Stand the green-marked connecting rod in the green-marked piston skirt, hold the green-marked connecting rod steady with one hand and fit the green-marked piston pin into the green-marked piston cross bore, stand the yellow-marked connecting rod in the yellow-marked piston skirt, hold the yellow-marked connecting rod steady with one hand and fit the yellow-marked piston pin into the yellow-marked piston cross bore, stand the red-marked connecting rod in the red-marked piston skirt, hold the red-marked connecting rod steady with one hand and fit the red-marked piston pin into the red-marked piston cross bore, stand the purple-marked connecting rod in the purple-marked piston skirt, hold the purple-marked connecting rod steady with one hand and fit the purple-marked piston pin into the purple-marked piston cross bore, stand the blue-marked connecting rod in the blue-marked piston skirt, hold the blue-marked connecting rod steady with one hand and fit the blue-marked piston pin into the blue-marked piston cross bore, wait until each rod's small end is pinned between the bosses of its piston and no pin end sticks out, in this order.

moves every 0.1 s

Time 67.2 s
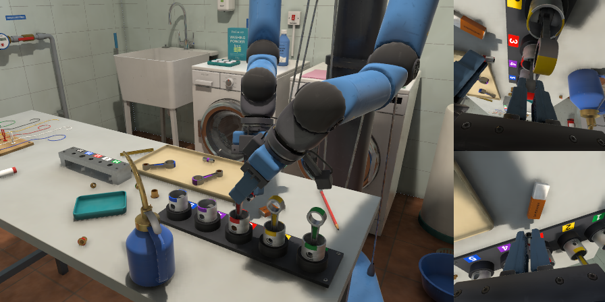C523 R515600421497592462583481448011e526541523 L506587401450582529449500414014e587535445

R497506475498498499500
R496505486
R496503493
hold
R500500500
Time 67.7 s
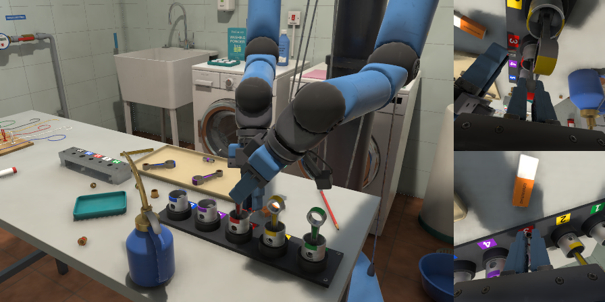C523 R514602413499592460584479449011e525539515 L506587401450582529449500414014e587535445

hold
hold
R498500496 L500499500500500499500
R496500493500500499500 L501499500501501498500
R496500494499500496500
R497499496497500494500 L500500500500500500500
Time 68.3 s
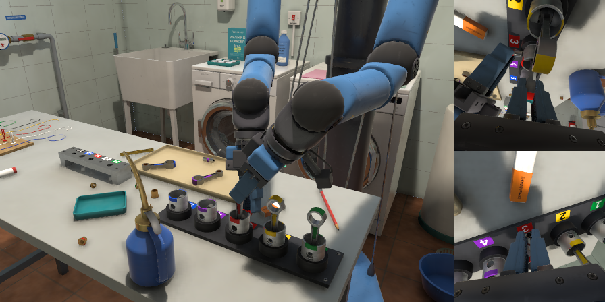C523 R512602411501591460583477450011e524538513 L506587401452582531448501415014e586534444

R498499497495500493500
R499499497495500492500
R498500497495500492500
R498500496495500492500
R498500497495500492500
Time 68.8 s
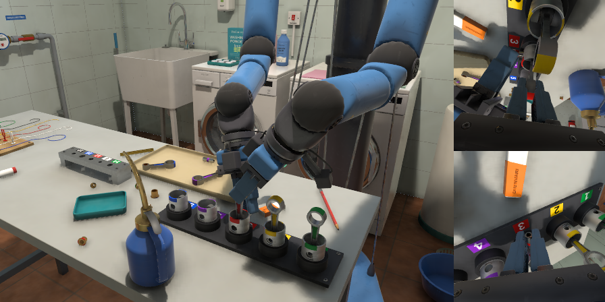C523 R511602409514586451579460453011e522539514 L506587401452582530448501414014e586535444

R498500497495500492500
R498500497495500491500
R498499497495500492500
R498499498497500496500
hold
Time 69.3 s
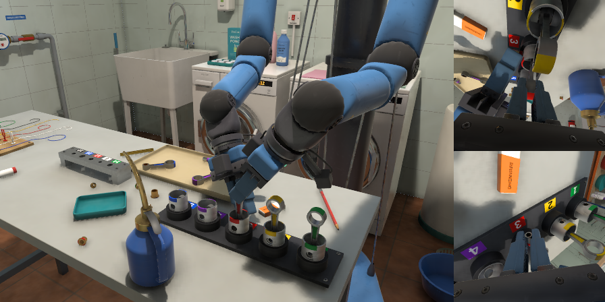C523 R510602408526579445572446457011e519538515 L506587401451582530448501414014e586535444

hold
R500500500500500500500
hold
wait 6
R500500500500500500514
R500500500500500500507
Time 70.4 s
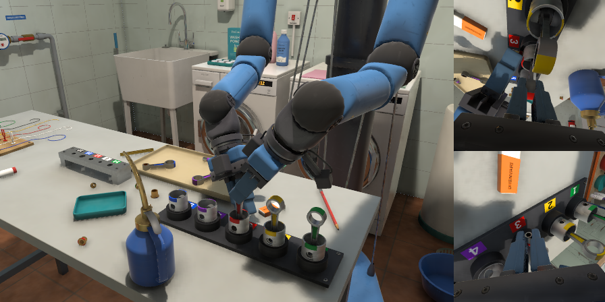C523 R511602408526579445572446457011e519538515 L506587401451582530448501414014e586535444

hold
hold
hold
hold
R501500501501500501500
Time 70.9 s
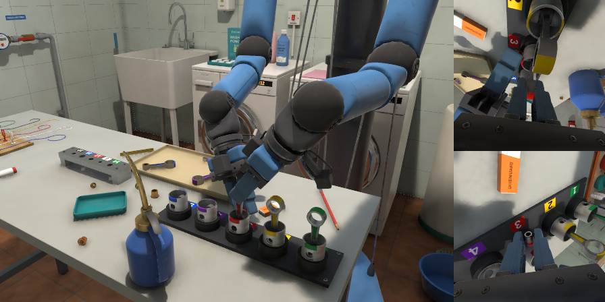C523 R510602408526579445572446457018e519538514 L506587401452582530448501414014e586535444

R503501503503501507500
R504502504505501513500
R503502503507500515500
R501500501508500514500
R499499500508500513500
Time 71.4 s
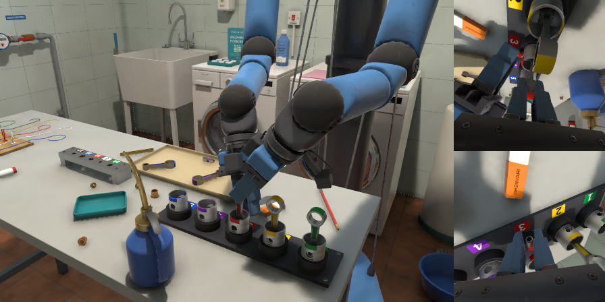C523 R512603409508588453581467452018e523538514 L506587401452582530448501414014e586535444

R499500500507501511500
R500500500504501507500
hold
hold
R500500501500500499482
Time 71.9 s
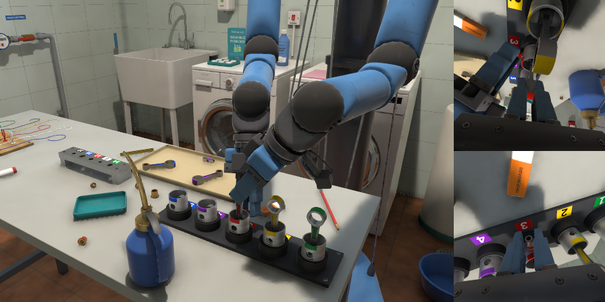C523 R511603409498591459584480449018e524538511 L506587401452582530448501414014e586535444

hold
hold
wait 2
R500499500
hold
hold
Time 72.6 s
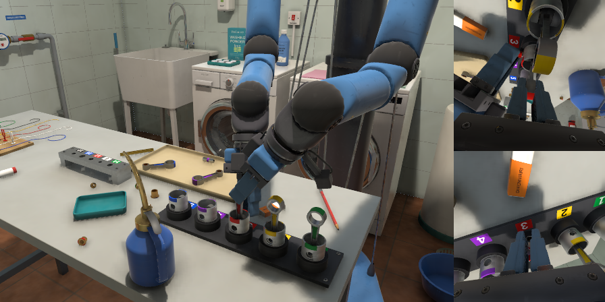C523 R511603409498591459584479449011e524538511 L506587401452582530448501414014e586535444

hold
R500499500499500496500 L501499501
R500499499497500492500
R499499498494500488500
R499499498492500485500
